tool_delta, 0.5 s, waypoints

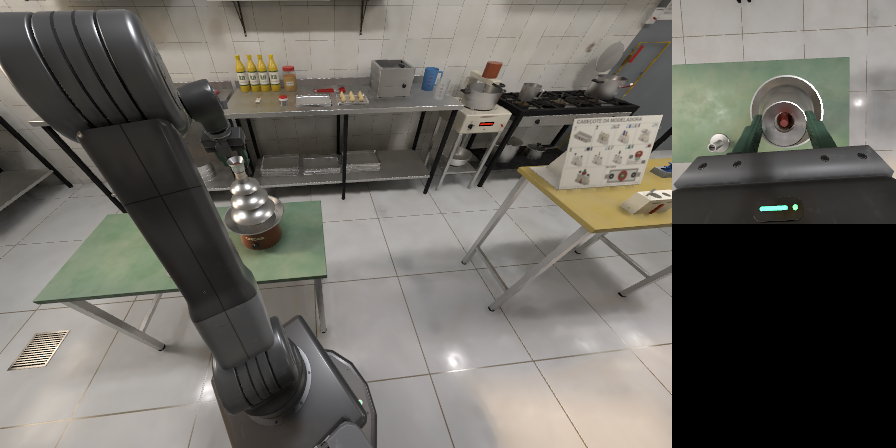R -330 392 660, -5 93 36, 99 0 15, 56. Base. Camera 1484, 0 72 69, 100 0 0

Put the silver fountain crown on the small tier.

R493501518501500499489 B500500500
